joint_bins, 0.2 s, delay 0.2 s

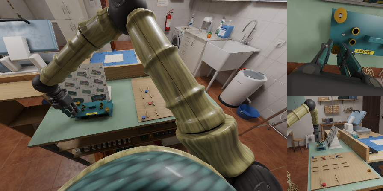R joints 124 -9 57 93 -50 -57 98, 609 284 86, 0 -1 -100, -33 -94 1, 24. Torso joints 607. Base. Head -19 46. Camera 126 -28 597, 66 -23 -71, -33 -94 0

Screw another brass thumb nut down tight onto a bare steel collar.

139 119 116 128 152 139 195 44 129 128 128 128 128 128
